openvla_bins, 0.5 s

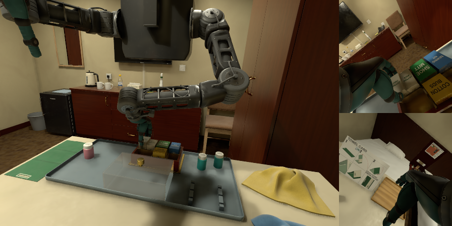R -277 -106 275, -4 95 30, -20 28 -94, 96, tips 15 -12 123, 21 106 124, 4 106 125, -13 107 122. L -107 115 718, -4 95 31, -22 29 -93, 50, tips 15 -15 124, 24 -80 125, 6 -80 125, -10 -43 56. Camera 1204, 4 -95 -30

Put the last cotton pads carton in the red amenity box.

128 128 128 128 128 128 255 128 128 128 128 128 128 128 128 128 128 128 128 128 135 130 128 128 128 60 128 128 128 128 128 128 128 128 128 128 128 128
